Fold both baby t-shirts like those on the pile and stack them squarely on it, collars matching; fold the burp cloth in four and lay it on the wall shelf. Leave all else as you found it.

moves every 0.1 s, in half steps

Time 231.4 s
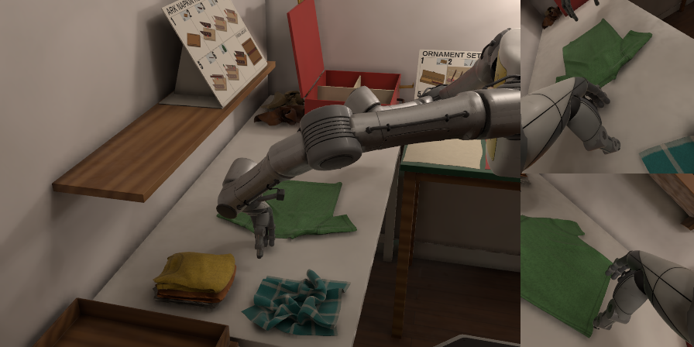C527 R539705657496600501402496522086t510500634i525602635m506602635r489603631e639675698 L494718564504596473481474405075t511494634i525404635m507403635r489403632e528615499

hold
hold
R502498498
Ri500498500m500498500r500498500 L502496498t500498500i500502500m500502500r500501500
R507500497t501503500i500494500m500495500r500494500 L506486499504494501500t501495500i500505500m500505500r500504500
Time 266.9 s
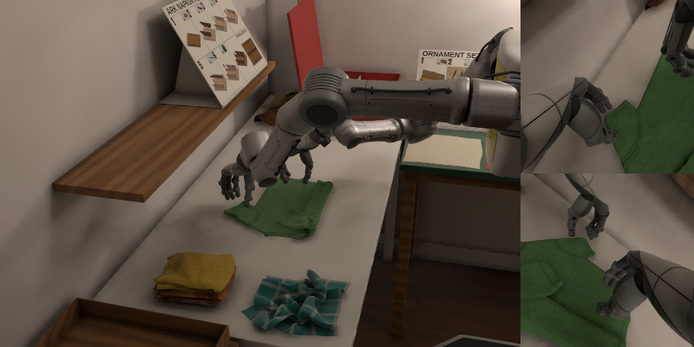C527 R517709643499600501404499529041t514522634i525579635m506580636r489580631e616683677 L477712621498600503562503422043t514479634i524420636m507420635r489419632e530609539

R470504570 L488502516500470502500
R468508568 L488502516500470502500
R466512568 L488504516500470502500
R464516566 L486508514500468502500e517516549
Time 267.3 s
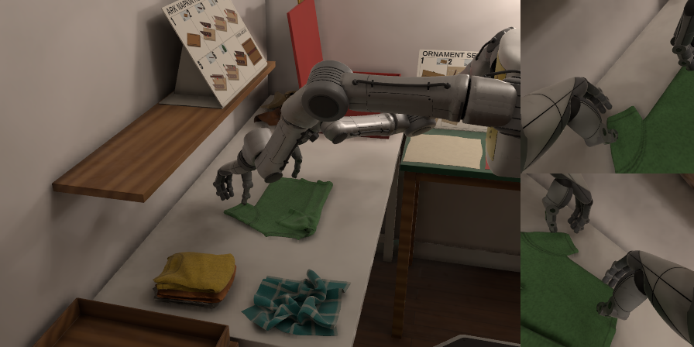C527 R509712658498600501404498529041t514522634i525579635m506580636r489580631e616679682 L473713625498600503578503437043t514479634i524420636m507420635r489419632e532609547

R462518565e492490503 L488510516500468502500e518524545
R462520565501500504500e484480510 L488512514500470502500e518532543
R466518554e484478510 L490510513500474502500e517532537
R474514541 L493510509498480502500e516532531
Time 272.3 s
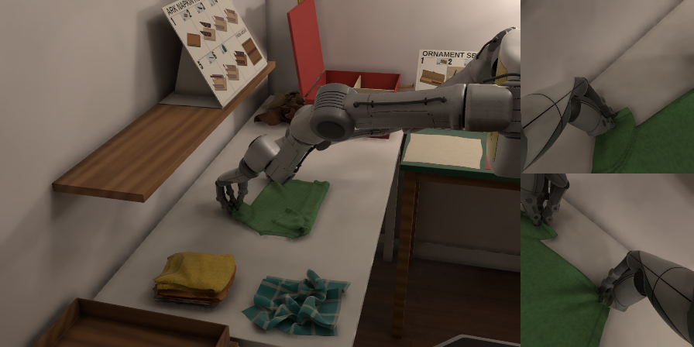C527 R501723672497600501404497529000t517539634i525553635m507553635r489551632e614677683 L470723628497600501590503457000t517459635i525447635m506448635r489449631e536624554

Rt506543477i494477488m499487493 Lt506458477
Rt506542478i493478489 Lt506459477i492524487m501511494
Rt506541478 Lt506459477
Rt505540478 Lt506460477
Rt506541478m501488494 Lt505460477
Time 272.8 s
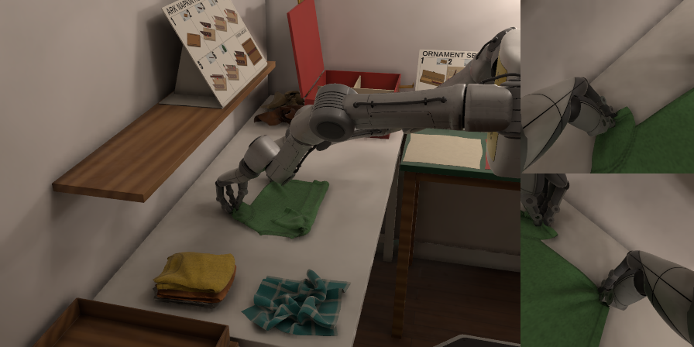C527 R501723672496600501404496529000t517542634i526552635m505552635r489551632e614677683 L470723629497600501590504457000t517458634i526447635m504449634r489449631e536624554

Rt506541478i493477488 Lt505460478
Rt506541478 Lt505460478
Rt506541477m500487493 Lt505460478
Rt506541477 Lt505460478
Rt506541478 Lt505460478
Rt506541478 Lt505460478
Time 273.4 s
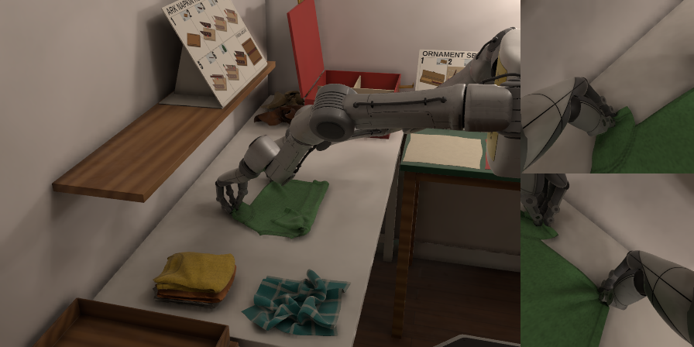C527 R501723672496600501404496529000t517542634i525552635m507552635r489551632e614677683 L470723629497600501590504457000t517457634i526446636m504449634r489449631e536624554

Rt506541478 Lt505460478
Rt506541478 Lt505460478
Rt506541478 Lt505460478
Rt506541478 Lt505460478
Rt506541478 Lt505460478
Rt506541478 Lt505460478
R502502500t506541478 L503500496t505460478
R502498498t506541477i493476487 L505490497t505460478e495506491
R502492498t506541477 L507478495502498500500t505460478e491496480
R505482497502500502500t506541477 L513462492502496502500t505460478e488480474
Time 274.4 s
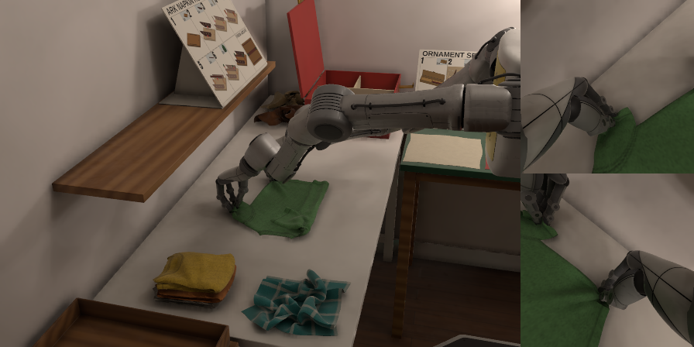C527 R501723672497600501404497529000t517542634i525552635m507552635r489551632e614677683 L471721628497600502591504458000t517457634i526446636m504449634r489449631e535623552

R507476497501500506500t506541478 L520452491501496504500t505460478
R509478495503500507500t506541477 L526452490503496507500t505461478
R511484495503500507500t506542477 L532458486503496507500t505461478
R509486495503500508500t506542477 L535464485503496507500t505461478
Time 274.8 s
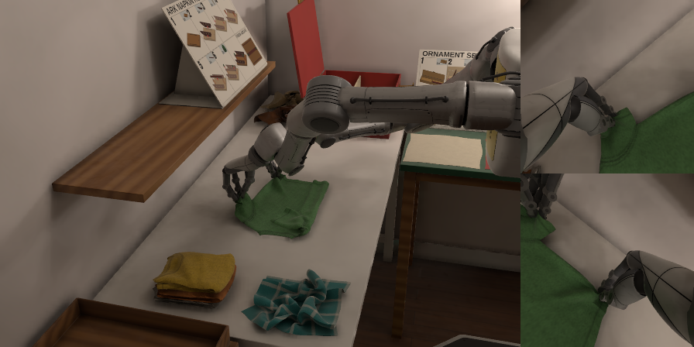C527 R503718672492600503405491529000t517542634i525552635m508552635r489551632e617677684 L476711626491600503592509461000t517457634i526446636m503449634r489449631e532616545

R511488495503502510500t506542477 L539468483503496508500t505461478
R511490495504502513500t506542477 L543472484505496511500t505461478
R513492496504500513500t506542477 L547478485505494511500t505461478e494488483
R515494494504500513500t506542477 L547482483505494511500t505461478e494492487
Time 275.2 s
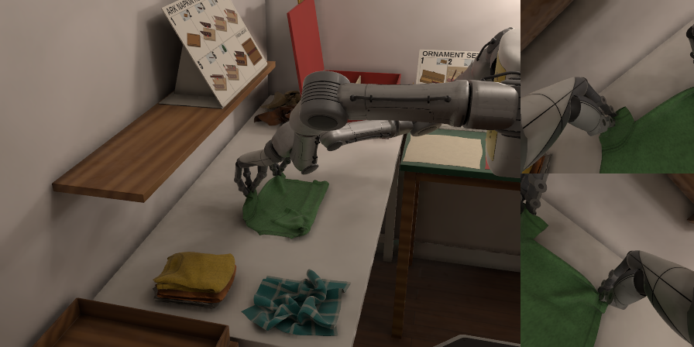C527 R504716671483598505406482529000t517542634i525552635m508552636r489551632e621680684 L484706624483598506592518465000t517457634i527446636m503449634r489449631e530611539

R517496494504500515500t506542477 L549488483504494513500t505461478e497498490
R515498494506500517500t506542477 L551496481506494515500t505461478e497510492
R517500494506500517500t506542477 L551502481506492515500t505461478
R517502492506500517500t506542477 L549508481506492515500t505461478
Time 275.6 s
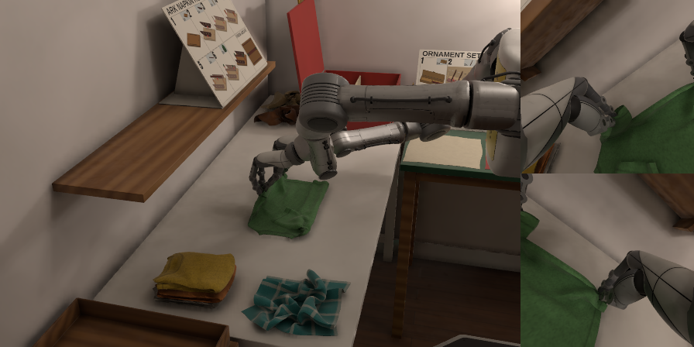C527 R507716671472596508409471529000t517542634i525552635m508553636r489551632e628684684 L494704621472596509591529470000t517457634i527446636m503449634r489449631e529611536

R517506492506500515500t506542477 L549518481504492515500t505461478
R517506492506500515500t506542477 L549522483504494515500t505461478e504534513
R515506492504500515500t506542477 L547526483502494514500t505461478
R513508494504500513500t506542477 L543530484502494512500t505461478
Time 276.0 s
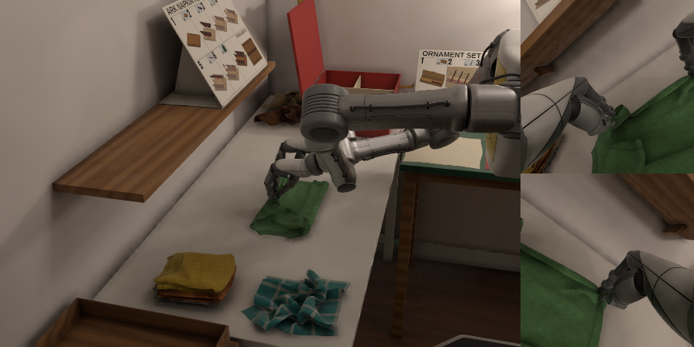C527 R509717670464592511412462528000t517542634i525552635m508553636r489551632e635689681 L502708618463592511589539475000t517457634i527446636m503449634r489449631e530618537

R513510496504500513500t506542477 L537536485502494512500t505461478
R513512496504500515500t506542477 L534542489504496513500t505461478e512572504
R511512495504500513500t506542477 L528540490502496512500t505461478e512574498
R509512495505500511500t506542477 L520532491503496510500t505461478
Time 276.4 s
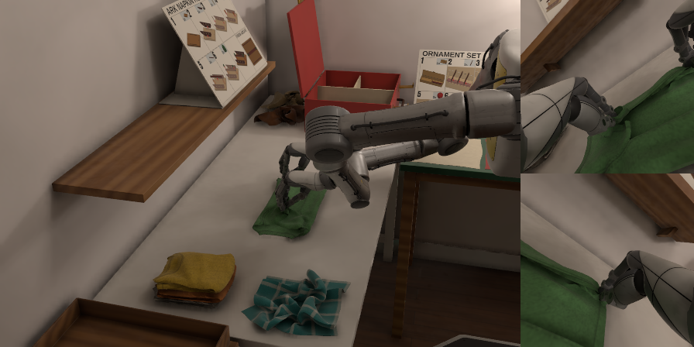C527 R511720669455588514416452526000t517542634i525552635m508553636r489551632e641694677 L509716616454588511586547479000t517456634i527446636m503449634r489449631e532630538

R505508495503500508500t506542477 L513522494503498508500t505461478
Rt506542477 Lt505461478
Rt506542477 Lt505461478
Rt506542477 Lt505461478
Rt506542477 Lt505461478
Rt506542477 Lt505461478
Rt506542477 Lt505461478
Rt506542477 L500498500t505461478
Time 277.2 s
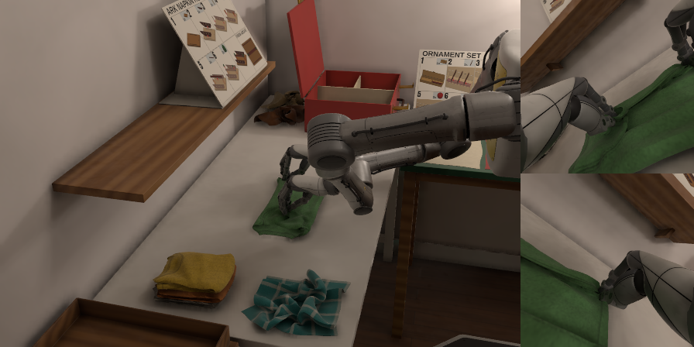C527 R512721669452587515417450526000t517542634i525552635m508553636r489551632e642696675 L510718615451587512584550480000t517456634i527446636m503449634r489449631e533635538

Rt506542477 Lt505461478
Rt506542477 Lt505461478
Rt506542477 Lt505461478
Rt506542477 Lt505461478
Rt506542477 Lt505461478
Rt506542477 Lt505461478
Rt506542477 Lt505461478
Rt506542477 Lt505461478
Rt506542477 Lt505461478
Rt506542477 Lt505461478
Rt506542477 Lt505461478
Rt506542477 Lt505461478
Rt506542477 Lt505461478
Rt506542477 Lt505461478
Rt506542477 Lt505461478
R502498498t506542477 Lt505461478
R504498499t506542477 L503498496t505461478
R508498497t506542477e503498505 L505498497t505461478
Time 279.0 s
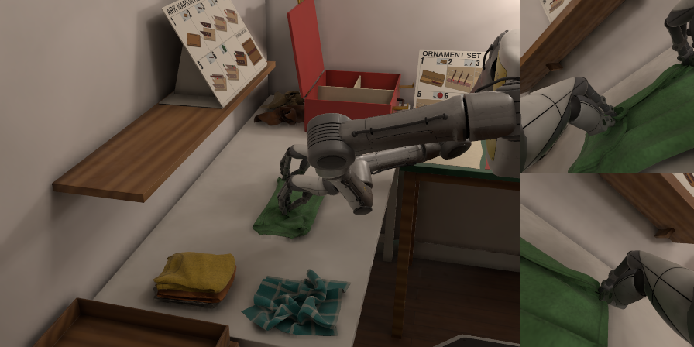C527 R512721669452587515417450526000t517542634i525552635m508553636r489551632e643696675 L510718616451587512584550480000t517456634i527445636m503448634r489449631e533635538

R515498494502500502500t506542477e510500501 L509498495t505461478
R522498491501500504500t506542477 L513498494t505461478
R523498491t506542477 L515498494t505461478
R523498491500500502500t506542477 L513500494t505461478
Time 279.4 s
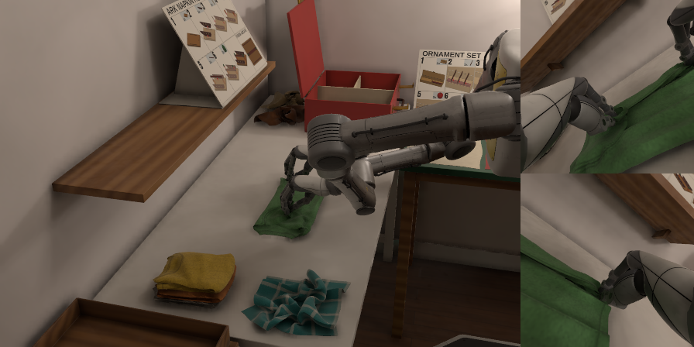C527 R515721668451586515418448526000t517542634i525552635m508553636r489551632e646696675 L512718615451587512584550480000t517456634i527445636m503448634r489449631e533635538

R519498493502500502500t506542477 L511500494t505461478
R515500494t506542477 L509498495t505461478
R509500495t506542477 L505498497t505461478
R505498497500500502500t506542477 Lt505461478
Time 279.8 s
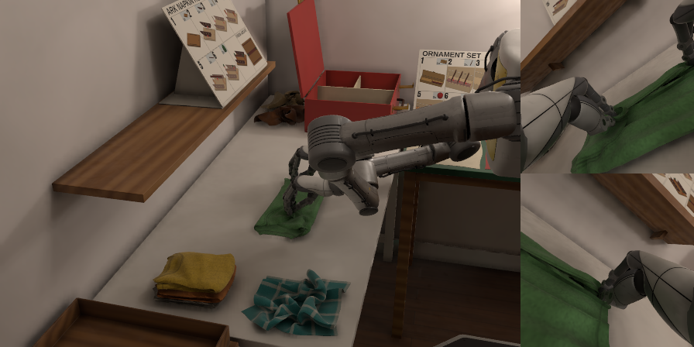C527 R518721667450585516419447525000t517542634i525552635m508553636r489551632e649697674 L513718614451587512584550480000t517456634i527445636m503448634r489449631e533636538

Rt506542477 Lt505461478
Rt506542477 Lt505461478
Rt506542477 Lt505462479
R502496498497500492500t504533483i495485492m498492494r500505500 L505494497497500492500t503470485i494518491m502506496r500495501
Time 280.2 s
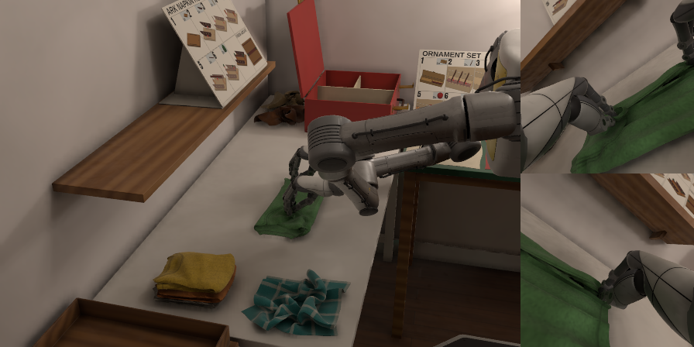C527 R519721667450585515419447525000t517542634i525552635m508553636r489551632e650698674 L513718614452587511585550480000t517456634i527445636m503448634r489449631e533636538

R505494497495500481500t500509495i499504499m499509499r500515501 L507492497496500483500t500493496i498497500m502492500r500481503e491474491
R509490495494500475500t498487499i500521501m500524501r500526502 L509490495495500477500t497515500i499482500m501479502r500476501
R511490495492500475500t497481500i500521501m500518500r500517500 L511490495494500475500t497521501i500480499m502477501r500483500
R511492495492500475500t496479502i499520500m499515500r500509498 L513492494494500475500t496522501i500482498m502483500r500492498
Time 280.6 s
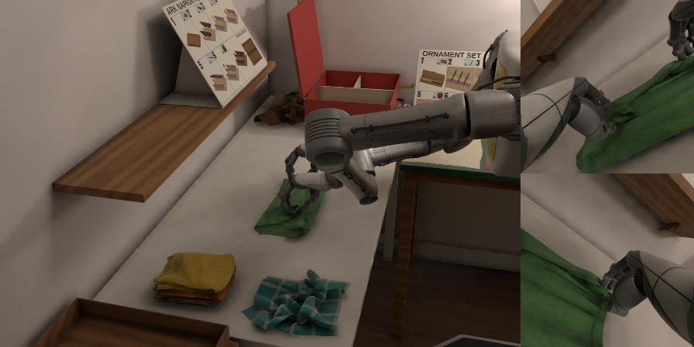C527 R520720666462592512412461528021t516534633i526569636m507572636r489574633e646693680 L515717614464593508591536479021t516467634i525430636m505430636r489427633e531630535

R511494494492500475500t498490501i499509500m499505499r500503498 L513494494495500477500t498509500i500493499m501493499r500496499
R513494494494500473500t500498501i499503500m500502500e465468529 L515496492495500477500t500502500i500499500m500499500e494476489
R513494494494500473500t500501500i500499500 L515494492493500477500
R513494496494500475500 L517496492493502477500
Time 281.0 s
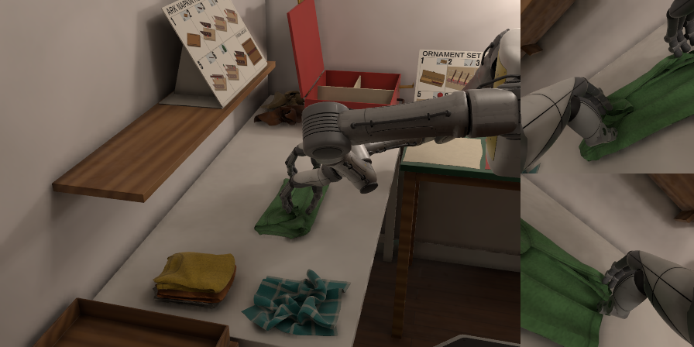C527 R524720665482598506406481529036t514525634i525577636m507577636r489577631e640687685 L519717612483598504596518477036t514476634i525423635m506423635r489423632e530626533

R515496494493500477500 L519498493495502479500
R515496492493500481500 L519496493497502481500
R515496492494500485500 L520496491496502485500
R517496494496500487500 L520496491497502490500
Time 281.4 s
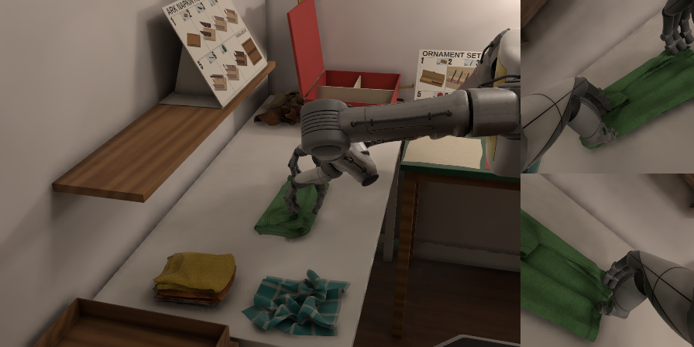C527 R527720664494600502405493530035t514525634i525577636m507576636r489577631e636684687 L523717611494600501597506475036t514476634i525423635m506423635r489423632e529623530

R517496494497500490500 L521498493497502490500e498490498
R515494494499500492500 L521498493497502492500e498490498
R515494494 L519498493499502496500e500496502
R511496495498500498500 L513498492
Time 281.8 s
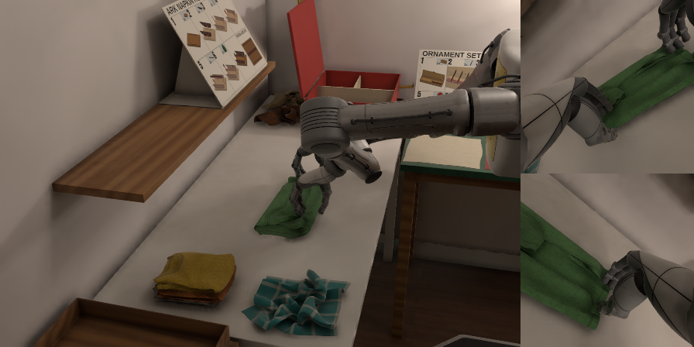C527 R531719663499600500405499530035t514525634i525577636m507576636r489577631e636684689 L528717610499600500597501474036t514476634i525423635m506423635r489423632e529621530

L507500495
L502498498500500498500
hold
L500498498
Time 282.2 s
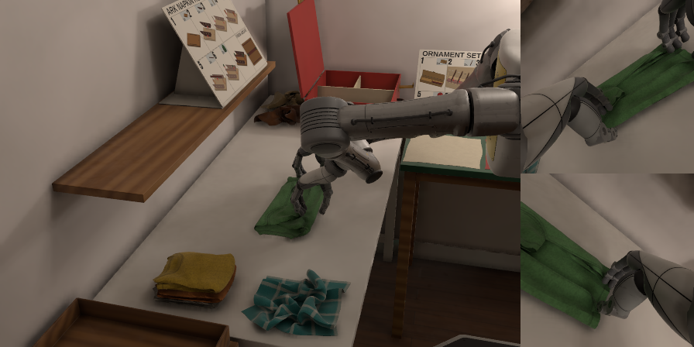C527 R531719663500600500405500530035t514525634i525577636m507576636r489577631e636684689 L528717610500600500597500474036t514476634i525423635m506423635r489423632e529621530

R503496496
R507488497500494500500 L505490497500506500500
R513478496500486500500 L510478497500514500500
R521468497502478500500 L512466498500522500500
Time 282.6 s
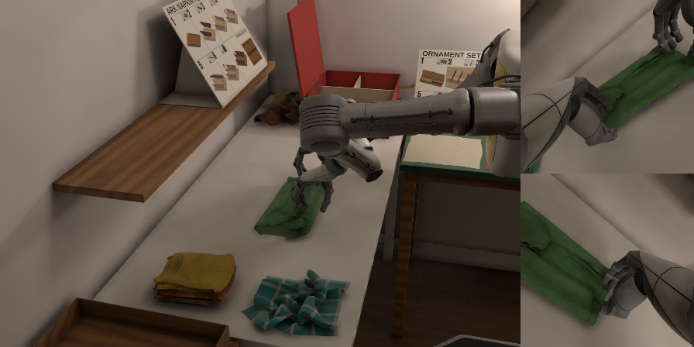C527 R532717663500600500403500524035t514525634i525577636m507576636r489577631e637682690 L529714610500600500595500468036t514476634i525423635m506423635r489423632e528620528

R527464498502470500500 L512462500500528500500
R528466500500466500500 L508462503500532500500e496462485
R526472500498466500500 L505468505500532500500e496462485
R526476502498466500500e520458541 L499470506500530500500e498466484
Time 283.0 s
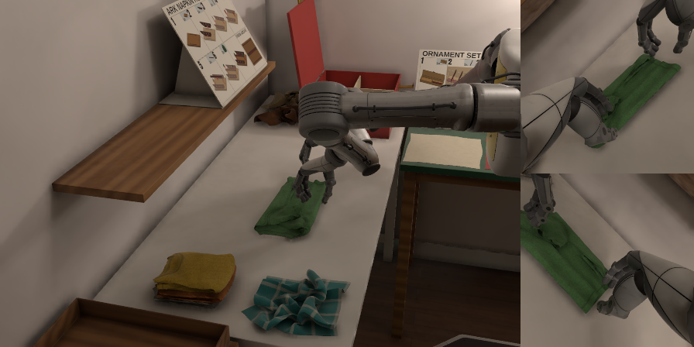C527 R538711663499600500400499500035t514525634i525577636m507576636r489577631e642675698 L530707611500600499585500448036t514476634i525423635m506423635r489423632e527612525

R526480502500466500500 L499474504500530498500e499470482
R524478503500466502500 L495472505502530500500e499468482
R523484505498464500500 L493480505502528500500e500478486
R523484507498464502500 L491480509500528500500
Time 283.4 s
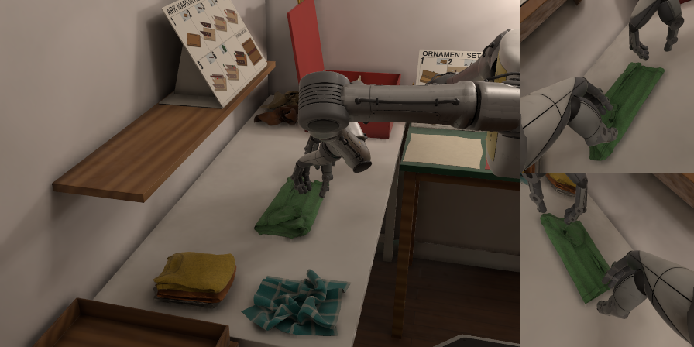C527 R542707664499600500403499475035t514525634i525577636m507576636r489577631e647667706 L529703612499600500572500431036t514476634i525423635m506423635r489423632e527606522

R521486509498466502500 L487484508500526498500
R519490509498466502500 L480486509500526498500
R517490510500466502500 L478488509502524500500
R515494510500472502500 L478492509502520500500
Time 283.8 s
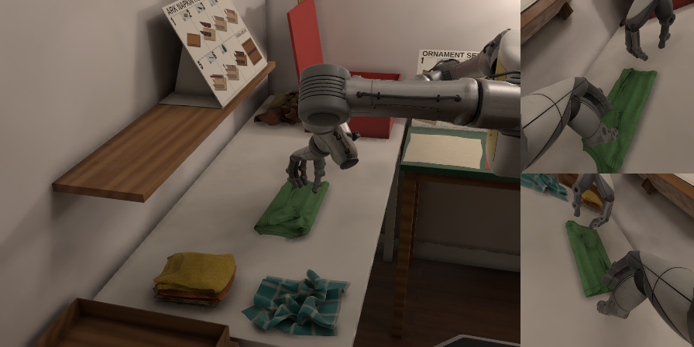C527 R546705666497600499412497453035t514525634i525577636m507576636r489577631e650657712 L525700615500600500558500419036t514476634i525423635m506423635r489423632e527602520

R511498508498478500500 L483496508502514500500
R505498505498486500500 L487496504500508500500
hold
hold
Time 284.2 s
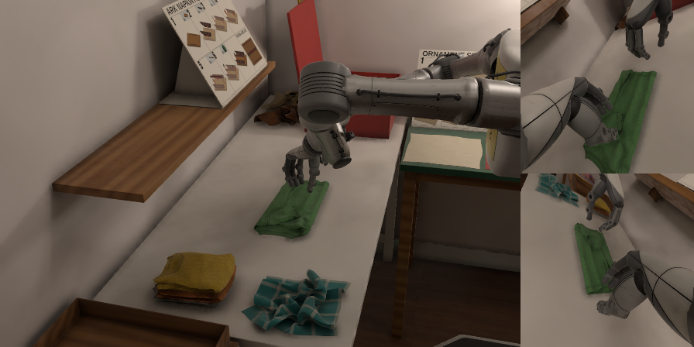C527 R547705667497600498416496446035t514525634i525577636m507576636r489577631e651653714 L523700616500600499554500416036t514476634i525423635m506423635r489423632e528601521

hold
B502500500
B511500500
B523500500
B531501500
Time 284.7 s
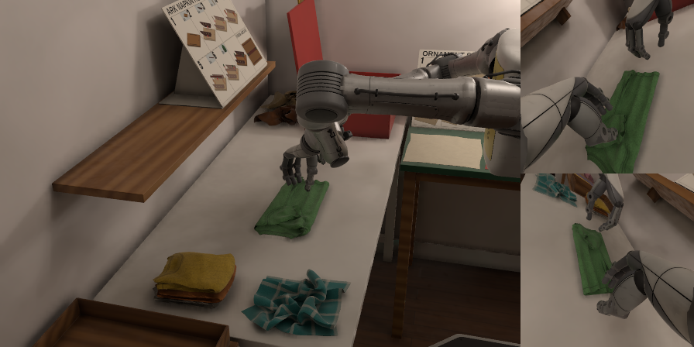C527 R543705668497600498416496446035t514525634i525577636m507576636r489577631e646653715 L520699617499600500554500416036t514476634i525423635m506423635r489423632e523601522

B531501500
B524501500
hold
hold
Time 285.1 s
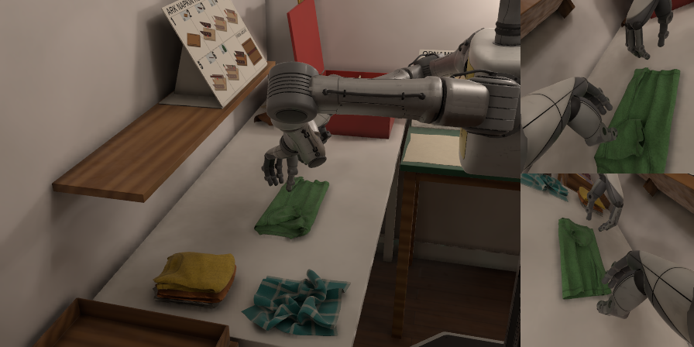C527 R532706672498600498416497446035t514525634i525577636m507576636r489577631e637653718 L508701620500600499554499416036t514476634i525423635m506423635r489423632e514601524

hold
hold
hold
R494502499
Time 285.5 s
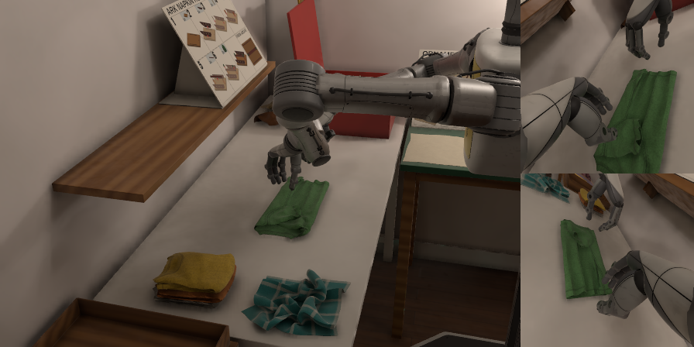C527 R534705671497600498416496446035t514525634i525577636m507576636r489577631e637653718 L510700620500600500554500416036t514476634i525423635m506423635r489423632e514601524

hold
hold
hold
hold
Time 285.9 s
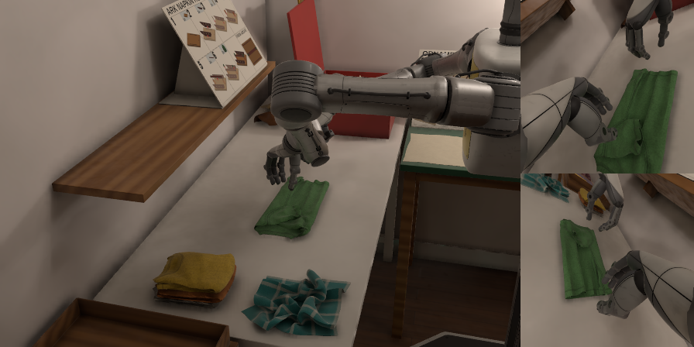C527 R534705671497600498416496446035t514525634i525577636m507576636r489577631e638653718 L510700620500600500554500416036t514476634i525423635m506423635r489423632e514601524

Li500499500m500499500r500499500
R503498496500498500500t500498500i500501500m500502500r500502500 L501500506500506500500t500501500r500498500
R507498495500494500500 L502498514500514500500
R511498494500490500500 L503496525500522500500i500499500m500499500
